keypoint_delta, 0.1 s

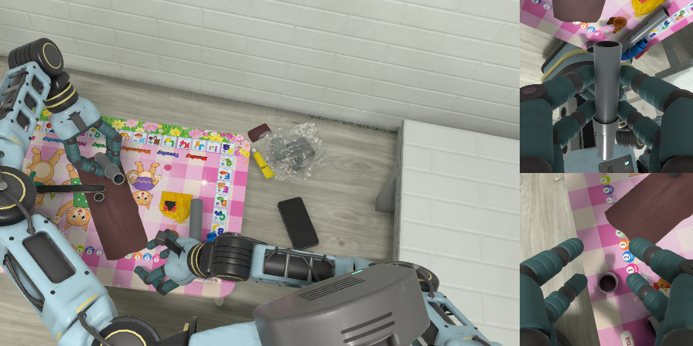R -89 1150 439, -66 72 22, 32 0 95, 37, tips 19 -27 131, 19 27 131, -19 27 131, -19 -26 131. L -186 1026 585, 48 78 -41, 78 -15 61, 14, tips 19 16 131, 19 -15 130, -19 -15 131, -19 15 131. Camera 1488, 9 87 49, 99 -10 0

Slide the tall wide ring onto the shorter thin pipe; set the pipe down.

R500520500502499504499499496i500500500m500500499r500500500 L500500500489502492510498508t500482493i500531481m500532481r500470482
